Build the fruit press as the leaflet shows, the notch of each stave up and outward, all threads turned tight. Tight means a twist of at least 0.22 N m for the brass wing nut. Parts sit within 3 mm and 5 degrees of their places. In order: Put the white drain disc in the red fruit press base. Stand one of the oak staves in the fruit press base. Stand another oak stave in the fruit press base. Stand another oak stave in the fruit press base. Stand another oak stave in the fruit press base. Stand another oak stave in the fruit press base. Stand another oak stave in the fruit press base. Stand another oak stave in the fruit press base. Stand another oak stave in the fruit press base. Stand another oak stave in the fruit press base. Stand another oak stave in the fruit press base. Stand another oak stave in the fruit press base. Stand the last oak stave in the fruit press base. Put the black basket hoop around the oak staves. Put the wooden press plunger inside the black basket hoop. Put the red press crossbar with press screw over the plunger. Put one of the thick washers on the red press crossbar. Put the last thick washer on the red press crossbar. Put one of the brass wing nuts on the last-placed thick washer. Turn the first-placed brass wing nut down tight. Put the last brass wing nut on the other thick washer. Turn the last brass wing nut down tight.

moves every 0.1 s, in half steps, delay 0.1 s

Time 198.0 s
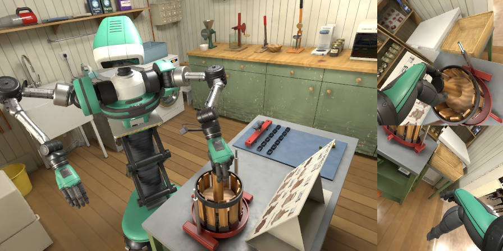C530 R373668419500600500566500425096t515488623i521605625m504606625r488607622l472604602e302570479 L512649408499600501469499595033t515477624i524430625m506429625r490458556l478459551e526591514

L500508500
L500504500
hold
hold
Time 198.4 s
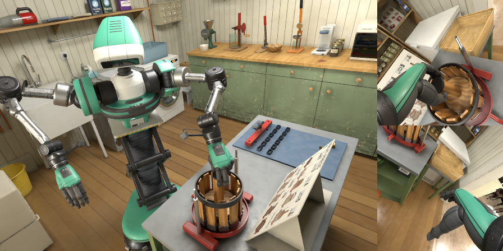C530 R373668419500600500566500425096t515488623i521605625m504606625r488607622l472604602e302570479 L512652408499600500469499595033t515477624i524430625m506429625r490458556l478459551e526592514

hold
hold
hold
L500504502
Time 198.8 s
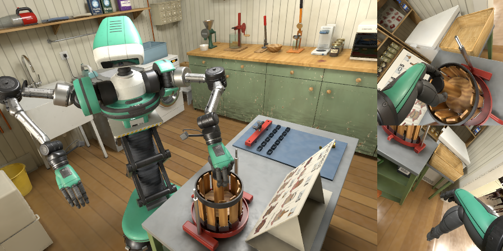C530 R373668419500600500566500425096t515488623i521605625m504606625r488607622l472604602e302570479 L512652408499600500469499595033t515477624i524430625m506429625r490458556l478459551e526592514

L500512502
L500518502t500482496r500499500
L498516500t500486497i499508498m500508497
L498508500t500495499i500502499m500503499
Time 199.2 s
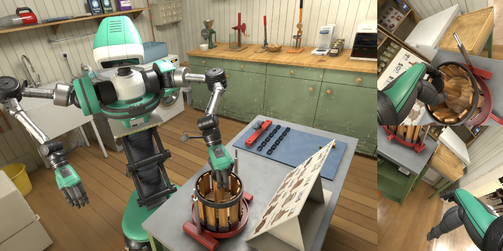C530 R373668419500600500566500425096t515488623i521605625m504606625r488607622l472604602e302570479 L512655408499600500469499595033t515477624i524430625m506429625r490458556l478459551e526593514

Lt501500500i500499500m500499500r500501500
Lt501501500i500498500m500498500
Lt501501500i500498500m500498500
Lt501502500i500497500m500498500
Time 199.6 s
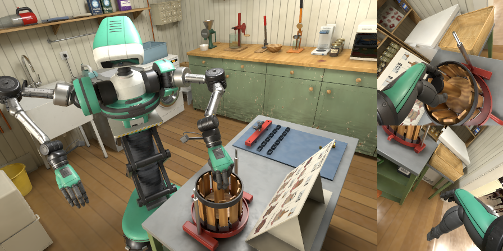C530 R373668419500600500566500425096t515488623i521605625m504606625r488607622l472604602e302570479 L512656408499600500469500595036t514479624i524429625m506427625r490458556l478459551e526594514

Lt500505500i500494500m500495500r500500501l500501501
Lt500509500i500491500m500491500r500502503l501502503
Lt500507500r500501506l501502505
hold
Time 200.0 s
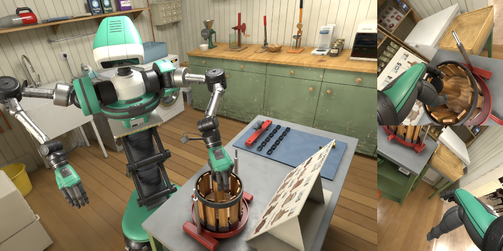C530 R373668419500600500566500425096t515488623i521605625m504606625r488607622l472604602e302570479 L512656408499600500469499595047t515484624i524422625m506422625r490459557l478460552e526594514

Lr500500503
Lr500500502l500499503
Lr500500502
Lr500500502l500500502
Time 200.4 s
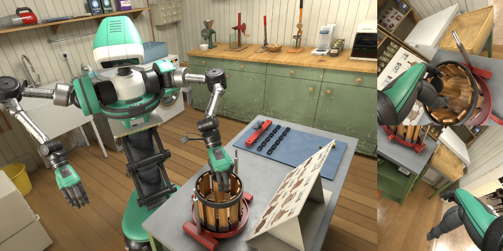C530 R373668419500600500566500425096t515488623i521605625m504606625r488607622l472604602e302570479 L512656408499600500469499595056t515489624i524419625m506417625r490460563l478460557e526594514

L500494500r500500502l500500501
L500472502r500500502
L500444502l501500501
L500428500e498466502
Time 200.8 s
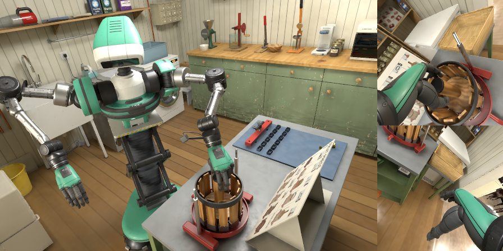C530 R373668419500600500566500425096t515488623i521605625m504606625r488607622l472604602e302570479 L512652408499600500469499595056t515489624i524419625m506417625r490460565l478460559e526592514

L500428500
L500454500
L500484500
hold
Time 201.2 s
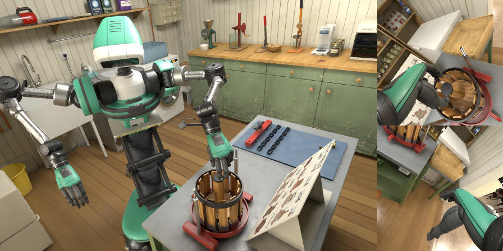C530 R373668419500600500566500425096t515488623i521605625m504606625r488607622l472604602e302570479 L512641408499600500469499595056t515489624i524419625m506417625r490460566l479461559e526587515

L500500500
hold
hold
L520492490504478500500t500494500i500506500m500505500
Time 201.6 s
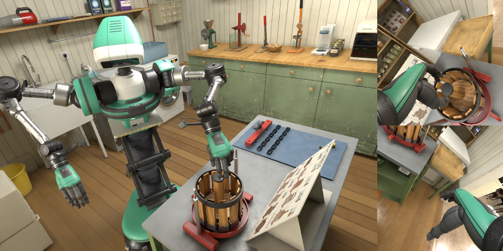C530 R373668419500600500566500425096t515488623i521605625m504606625r488607622l472604602e302570479 L512641408499600500469499595056t515489624i524419625m506417625r490460566l479461559e526587515

L540486478506456502500t500488500i500511500m500511500
L546488469508440506500t500497500i500504500m500505500
L548496465510432508500t501495500i499502501m500502500r500500499
L550508473510428508500t501500500i500501500m500502500r500500501
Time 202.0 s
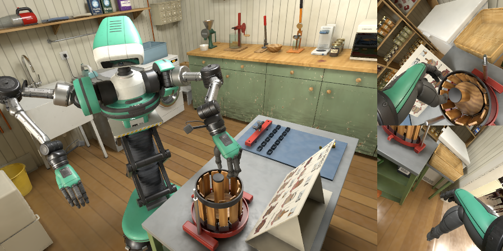C530 R373668419500600500566500425096t515488623i521605625m504606625r488607622l472604602e302570479 L520639403495600505439493579041t515482624i524426625m506425625r490460566l479461559e521586508

L550518483510432510500t500497500i500504500m500504500r500500501
L546524493508442510500t500496500i500504500m500504500
L538526500504458506500t500493499i500503500r500500499l500500499
L522526502502476502500t500499500i500501500l500501500
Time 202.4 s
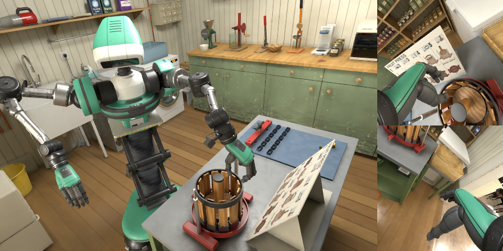C530 R373668419500600500566500425096t515488623i521605625m504606625r488607622l472604602e302570479 L530644400484599507410483541032t515477624i524430625m506429625r490460566l479461559e504591492

L508524500t500497500i500502500m500502500
L500516500t500491498i499505499m500506499r500500498l500500498
Lt500501500i500499500m500500501r500500501l500500501
Lm500498501r500500501l500500501
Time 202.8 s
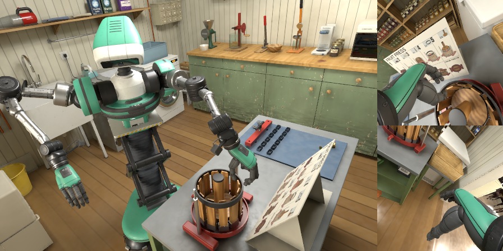C530 R373668419500600500566500425096t515488623i521605625m504606625r488607622l472604602e302570479 L531647400484598507409483537023t515471623i523433625m506432625r490460565l479461558e502593491

hold
Lm500499500
hold
hold
L502520498
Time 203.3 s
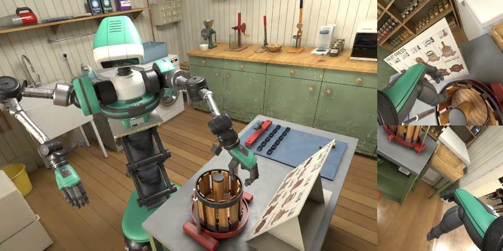C530 R373668419500600500566500425096t515488623i521605625m504606625r488607622l472604602e302570479 L531647400484599507409483537032t515477624i524429625m506430626r490460566l478461560e503593491

L504540498
L502552498
L502548500
L492530502e506504506
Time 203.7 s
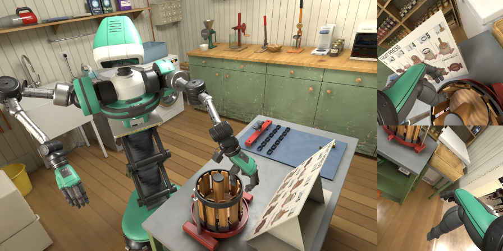C530 R373668419500600500566500425096t515488623i521605625m504606625r488607622l472604602e302570479 L532655400484598507409483537032t515477624i524429625m506430626r490460566l478461560e501597490

L484508506
L488498506
hold
L508494498
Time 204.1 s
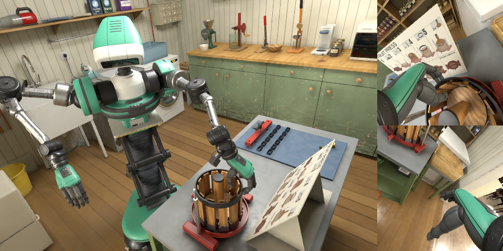C530 R373668419500600500566500425096t515488623i521605625m504606625r488607622l472604602e302570479 L529658401484599507409483537033t515477624i524429625m506429626r490460566l478461560e504597492

L516488494
L512474496
L504460498
L502452500
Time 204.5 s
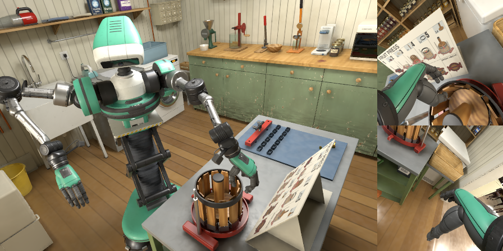C530 R373668419500600500566500425096t515488623i521605625m504606625r488607622l472604602e302570479 L532654400484598507409483537032t515477624i524429625m506429626r490460566l478461560e501597490

L500454500
L500472502
hold
L500500500
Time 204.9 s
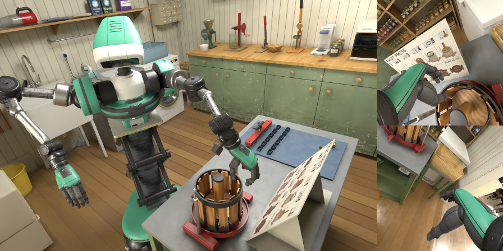C530 R373668419500600500566500425096t515488623i521605625m504606625r488607622l472604602e302570479 L532647400484599507409483537032t515477624i524429625m506429626r490460566l478461560e501593491

hold
hold
hold
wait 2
L500486500
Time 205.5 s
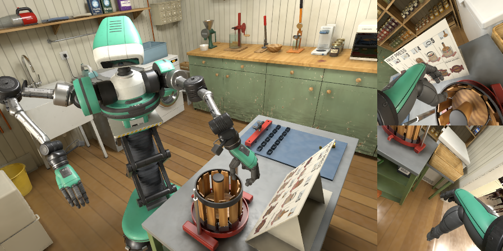C530 R373668419500600500566500425096t515488623i521605625m504606625r488607622l472604602e302570479 L532647400484599507409483537032t515477624i524429625m506429626r490460566l478461560e501593490

L500466500
L498450502
L498446502
L500458502500500502500
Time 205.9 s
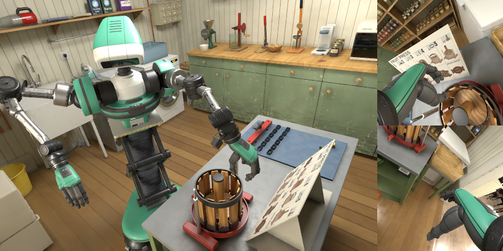C530 R373668419500600500566500425096t515488623i521605625m504606625r488607622l472604602e302570479 L532638400484599507409483537032t515477624i524429625m506429626r490460566l478461560e500589490

L500480500
hold
hold
hold
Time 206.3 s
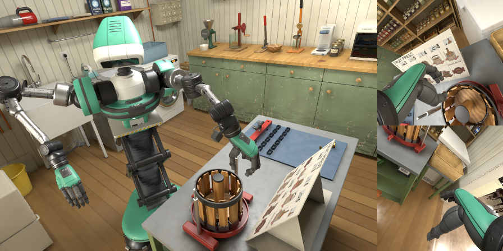C530 R373668419500600500566500425096t515488623i521605625m504606625r488607622l472604602e302570479 L532635400483598507409482537032t515477624i524429625m506429626r490460566l478461560e499588490

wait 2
Lt500504501i500495501m500498500r500500501
Lt500515502i499487502m500489501r500501514l501501504
Lt500526501i498474501m499480502r498489539l501499526
Lt500528499i498474499m498475501r497461552l497476546
Lt500521497i498483498m498481500r496436538l492441538
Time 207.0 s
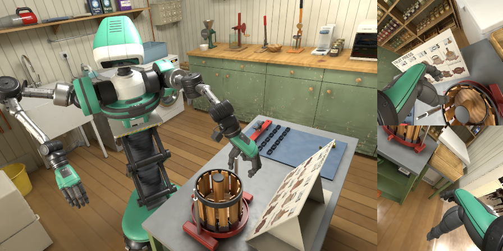C530 R373668419500600500566500425096t515488623i521605625m504606625r488607622l472604602e302570479 L532636400483598507409482537070t515496626i522408627m506414627r489457595l480463577e499588490

Li499490497m499484497r499452516l492443517
Lm499491498r501475501l497464498
Li500497499r501489498l500486495
L504498504t500498501i500502501m500503500r500499499l501511503
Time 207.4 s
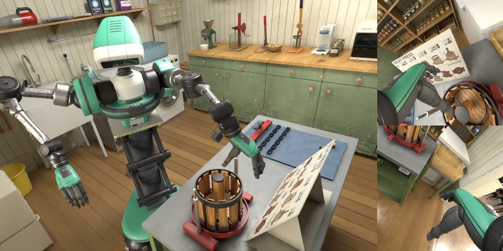C530 R373668419500600500566500425096t515488623i521605625m504606625r488607622l472604602e302570479 L532636400483598507409482537096t515512623i521396625m504395625r487401623l472404606e499588490

L520500528t500492501i500508500m500509500r500507499l501510504
L539500558t500488501i500512501m500512500r500511500l500507503e597478569
L559502587500500500500t500487501i500511500m500512500r500511500l500506501
L571504605500502500500i500511500m500512500r500511500
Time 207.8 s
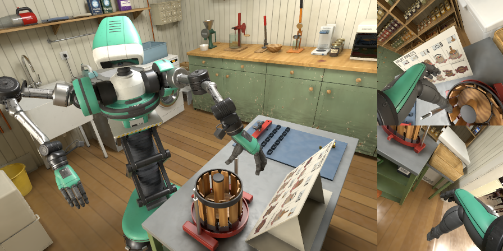C530 R373668419500600500566500425096t515488623i521605625m504606625r488607622l472604602e302570479 L536636405484598507409483537087t515506624i521405626m504403625r487405622l472410609e509586497

L571504615498504498500i500510500m500512500r500511500l500504500
L565504617498506496500t500497498i500509500m500510500r500504500l500503499e578498623
L559508619500508496500t500492499i500504500m500505500r500505500e560500625
L553510621500508496500t500490500i500503500m500503500l500501500e546508625
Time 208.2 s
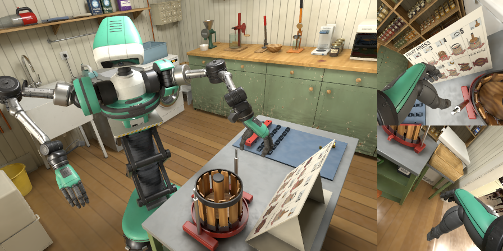C530 R373668419500600500566500425096t515488623i521605625m504606625r488607622l472604602e302570479 L552637432487599505410486541061t515495625i521419626m504419625r487417622l473418609e532585529

L548510623498508496500t500497500i500503500m500503500e536514630
L542514626498508496500t500499500i500501500m500501500
L538520628500510496500t500498500i500502500m500501500
L536520626498510496500t500490499i500505499m500502499
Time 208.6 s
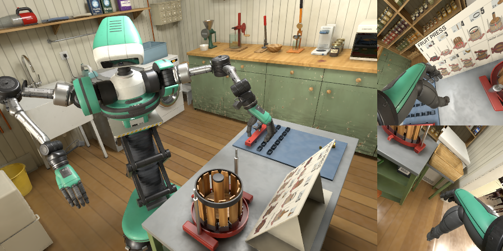C530 R373668419500600500566500425096t515488623i521605625m504606625r488607622l472604602e302570479 L562639458491599504412490546052t515489625i521421626m504421625r488420622l473418609e537590557

L536526626498510496500t500499500i500500499m500499500
L536532626498510496500t500501500i500498500
L536538624498510496500t500503500
L535542622498510498500
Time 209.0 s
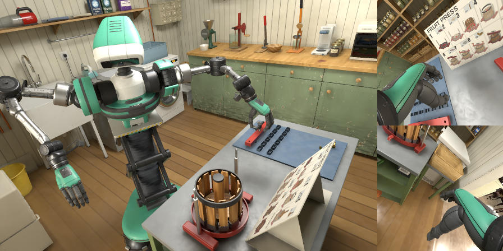C530 R373668419500600500566500425096t515488623i521605625m504606625r488607622l472604602e302570479 L570645485495600503415494553049t515485624i521421625m504421625r488420622l473418609e532599583

L537546622500510498500e445538593
L539548620498508498500e443538581
L537552616498508498500
L537554616498508496500
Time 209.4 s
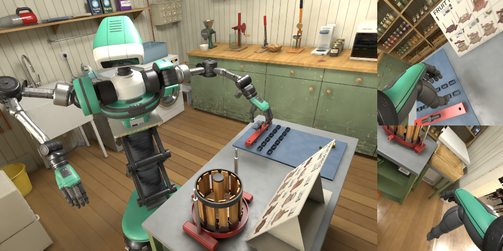C530 R373668419500600500566500425096t515488623i521605625m504606625r488607622l472604602e302570479 L579655510497600501419497559050t515486624i521421625m504421625r488420622l473418609e520606602

L537556616498508496500
L537556614498508498500e450522541
L533554602500506498500
L527550584500504498500
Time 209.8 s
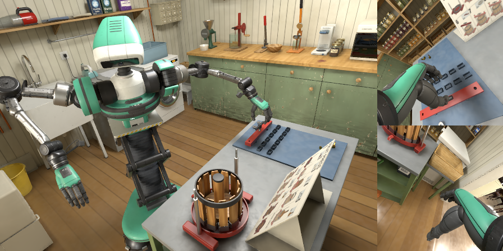C530 R373668419500600500566500425096t515488623i521605625m504606625r488607622l472604602e302570479 L587667534499600500423499564050t515486624i521421625m504421625r488420622l473418609e509610611

L515542550
L506530518
L500516500
hold
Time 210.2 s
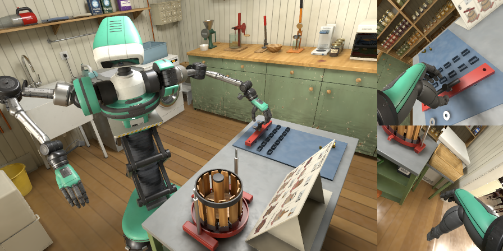C530 R373668420500600500566500425096t515488623i521605625m504606625r488607622l472604602e302570479 L590674543499600500424499565050t515486624i521421625m504420625r488420622l473418609e508610612

hold
hold
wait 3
L502500498
hold
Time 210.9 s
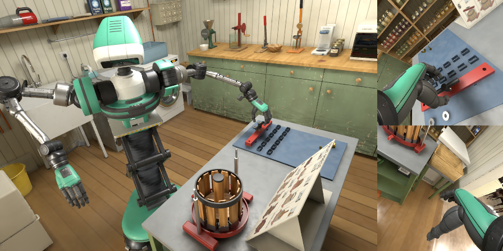C530 R373668419500600500566500425096t515488623i521605625m504606625r488607622l472604602e302570479 L590675543499600500424499565050t515486624i521421625m504421625r488420622l473418609e508610612

L500500498
hold
hold
L500522500500500498500
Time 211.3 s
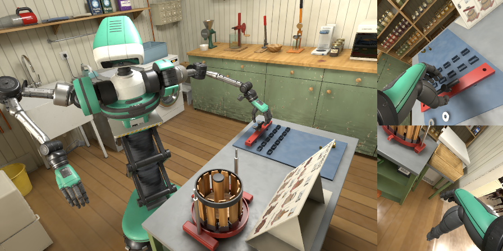C530 R373668419500600500566500425096t515488623i521605625m504606625r488607622l472604602e302570479 L590675543499600500424499565050t515486624i521421625m504421625r488420622l473418609e508610611

L502546500
L502562500e506512492
L502564500
L500554500
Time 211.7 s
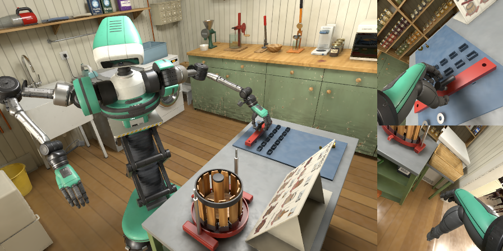C530 R373668419500600500566500425096t515488623i521605625m504606625r488607622l472604602e302570479 L590685543500600500424500565050t515486624i521421625m504420625r488420622l473418609e510611610

L500540500
L500520500
L500506500
hold
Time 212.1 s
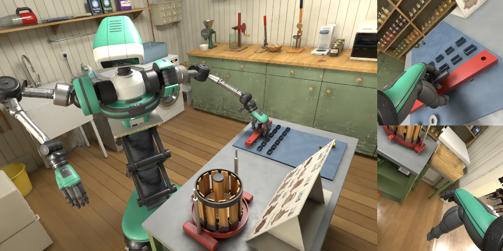C530 R373668419500600500566500425096t515488623i521605625m504606625r488607622l472604602e302570479 L590692543500600500424500565050t515486624i521421625m504420625r488420622l473418609e512612608

Lt500497500i500503500m500503500r500503500l500502500
Lt500495500i500505500m500505500r500505500l500504500
Lt500495500i500505500m500505500r500505500l500504500
Lt500496500i500505500m500505500r500505500l500504500
Lt500496500i500505500m500505500r500506500l500504500
